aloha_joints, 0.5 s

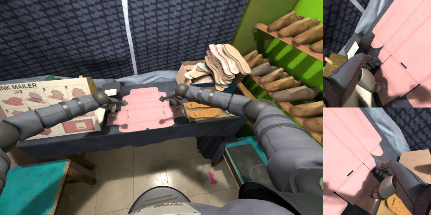R joints 62 35 -81 82 40 -62 48, 625 -189 774, -8 -14 -99, 99 11 -10, 60, tips 15 9 124, 21 84 126, 4 84 125, -12 85 122, -27 87 109. L joints 73 35 -97 80 48 -54 50, 634 192 774, -8 15 -98, -98 16 11, 60, tips 15 -9 124, 21 -84 125, 4 -84 125, -12 -85 122, -27 -87 109. Torso joints 668. Base. Head -10 50. Camera 126 -13 1376, 63 -11 -77, -17 -98 0
[1.269, 0.606, -1.692, 1.395, 0.836, -0.945, 0.878, 0.63, 0.015, -0.009, 0.124, 0.021, -0.084, 0.125, 0.004, -0.084, 0.125, -0.012, -0.085, 0.122, -0.027, -0.087, 0.109, 1.090, 0.614, -1.419, 1.438, 0.703, -1.081, 0.830, 0.62, 0.015, 0.009, 0.124, 0.021, 0.084, 0.126, 0.004, 0.084, 0.125, -0.012, 0.085, 0.122, -0.027, 0.087, 0.109, 0.668, 0.000, 0.000, 0.000, -0.176, 0.872]

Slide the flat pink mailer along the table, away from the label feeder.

[1.259, 0.600, -1.690, 1.380, 0.832, -0.936, 0.874, 0.63, 0.015, -0.009, 0.124, 0.021, -0.084, 0.126, 0.004, -0.084, 0.125, -0.012, -0.085, 0.122, -0.027, -0.087, 0.109, 1.081, 0.606, -1.417, 1.420, 0.696, -1.071, 0.827, 0.63, 0.015, 0.009, 0.124, 0.021, 0.085, 0.126, 0.004, 0.085, 0.125, -0.012, 0.085, 0.122, -0.027, 0.087, 0.109, 0.668, 0.000, 0.000, 0.000, -0.176, 0.872]
